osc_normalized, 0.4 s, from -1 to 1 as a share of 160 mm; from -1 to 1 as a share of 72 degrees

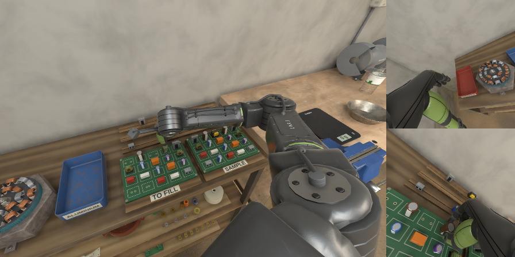R 486 -260 44, -2 1 -100, 93 -36 -2, 10, tips 15 29 124, 15 64 125, 7 45 65, -10 43 58, -21 42 52. L 462 371 329, 0 0 -100, -100 0 0, 96, tips 15 12 123, 21 -106 124, 4 -106 125, -13 -107 122, -28 -104 102. Base. Head -42 43. Camera 84 -54 546, 54 -48 -69, -66 -75 0

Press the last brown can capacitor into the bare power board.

[0.000, 0.001, -0.017, 0.000, 0.000, 0.000, 1.00, 0.008, 0.020, -0.010, 0.002, -0.009, -0.003, 0.000, 0.000, 0.000, 0.001, -0.001, -0.007, -0.003, -0.001, -0.005, 0.000, 0.002, -0.001, 0.000, 0.000, 0.000, -1.00, 0.000, 0.000, 0.000, 0.000, 0.000, 0.000, 0.000, 0.000, 0.000, 0.000, 0.000, 0.000, 0.000, 0.000, 0.000, 0.000, 0.000, 0.000, 0.000, 0.000]
